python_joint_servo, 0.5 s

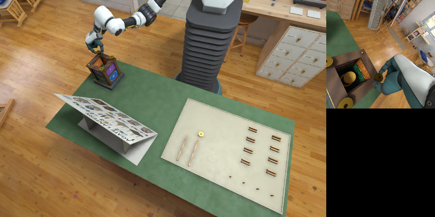R joints 34 37 82 2 -96 53, 495 -573 171, -3 0 -100, 37 -93 -1, 13, tips 18 28 125, 15 67 125, 7 44 69, -10 42 61, -22 41 55. Torso joints 352. Base. Camera 1055 46 823, -43 -19 -88, -33 94 -4
arm.servo_j([0.587, 0.650, 1.423, 0.028, -1.674, 0.925])
arm.gripper.move(0.013)
arm.move_thumb(0.018, 0.028, 0.125)
arm.move_index(0.015, 0.067, 0.125)
arm.move_middle(0.007, 0.044, 0.069)
arm.move_ring(-0.010, 0.042, 0.061)
arm.move_little(-0.022, 0.041, 0.055)
torso.move(0.352)
base.move(0.000, 0.000, 0.000)

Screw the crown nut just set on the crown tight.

arm.servo_j([0.588, 0.650, 1.423, 0.027, -1.674, 0.926])
arm.gripper.move(0.004)
arm.move_thumb(0.000, 0.035, 0.125)
arm.move_index(0.031, 0.061, 0.125)
arm.move_middle(0.007, 0.044, 0.068)
arm.move_little(-0.021, 0.041, 0.055)
